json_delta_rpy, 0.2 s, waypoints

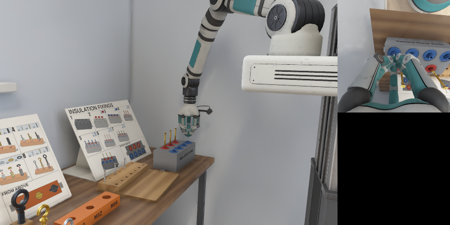R 461 -426 124, 0 0 -100, 82 57 0, 0, tips 0 -8 144, 7 -2 144, 5 5 145, -4 5 144, -7 -2 145. Base. Camera 99 858 432, 34 -93 -15, -94 -35 3

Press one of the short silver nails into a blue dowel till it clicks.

{"arm": {"position": {"x": -1.5, "y": 1.8, "z": -4.7}, "rotation": {"roll": 0.2, "pitch": 0.2, "yaw": 0.0}, "grip": 0.02, "thumb": {"thumb_x": 0.0, "thumb_y": 12.8, "thumb_z": -8.6}, "index": {"index_x": -14.9, "index_y": 4.7, "index_z": -9.9}, "middle": {"middle_x": -11.8, "middle_y": -15.7, "middle_z": -13.7}, "ring": {"ring_x": 8.7, "ring_y": -14.7, "ring_z": -11.5}, "little": {"little_x": 18.9, "little_y": 5.5, "little_z": -13.9}}}
